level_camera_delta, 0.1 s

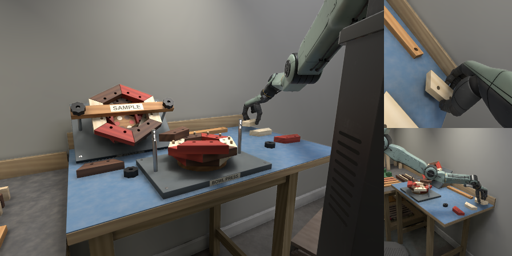R 342 227 1201, 8 98 20, -64 -10 76, 38, tips 19 27 148, 30 84 150, 8 85 149, -13 50 68. Base. Camera 281, 0 22 98, 100 1 0

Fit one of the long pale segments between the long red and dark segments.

R500483500500500500485t505540486i498479494m499482494r500502499
